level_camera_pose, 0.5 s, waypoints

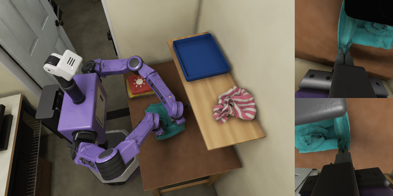R -18 1101 436, 18 98 9, 43 0 -90, 4. L 103 1094 492, 18 98 9, -43 0 90, 8. Base. Camera 1223, -7 85 52, 100 8 0
R496775359518598509543500410004 L526773373518598509457500590008 B500500500

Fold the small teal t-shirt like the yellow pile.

R495775354518598508540500408000 L525774367519598508461500592007 B500500512
